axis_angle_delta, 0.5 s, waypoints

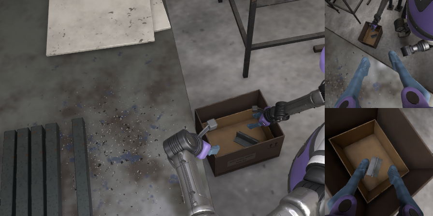R 493 -284 229, 58 9 -81, 16 -99 0, 50. L 400 245 882, 0 -57 -82, -100 0 0, 49. Camera 18 786 2093, 40 -39 -83, -79 -61 -9

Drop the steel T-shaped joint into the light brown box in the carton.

right position: -0.1 0.0 4.1; rotation: -0.15 0.99 -0.01 6.7
left position: 0.0 0.0 0.0; rotation: 0.24 0.96 0.13 0.1
